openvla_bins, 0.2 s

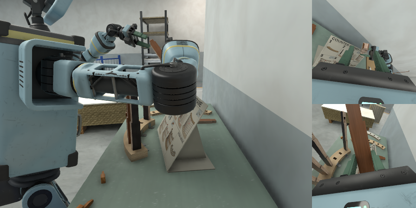R 77 -148 915, 0 17 99, 88 -47 8, 39. L -51 -322 1040, 85 40 -35, -17 -42 -89, 56. Base. Camera 471, -2 -96 -27

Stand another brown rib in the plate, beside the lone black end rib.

125 125 136 136 131 131 68 128 128 128 128 128 128 129 128 128 128
